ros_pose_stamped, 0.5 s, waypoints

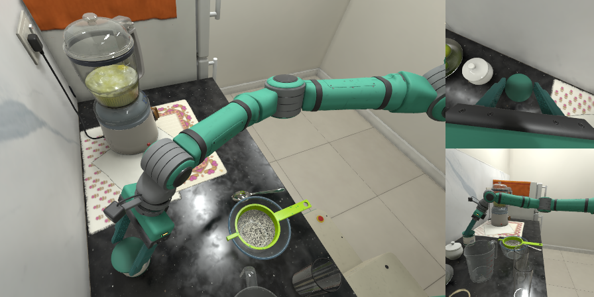R 59 886 99, -17 50 -85, 95 30 -1, 78. Camera -131 771 668, 54 -30 -78, -40 -91 7
pose: {position: {x: 0.0588, y: 0.8857, z: 0.0989}, orientation: {x: -0.570, y: -0.774, z: -0.159, w: 0.225}}
gripper: {position: 0.0778}

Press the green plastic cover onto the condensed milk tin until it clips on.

pose: {position: {x: 0.0593, y: 0.8853, z: 0.0854}, orientation: {x: -0.570, y: -0.774, z: -0.159, w: 0.225}}
gripper: {position: 0.0679}
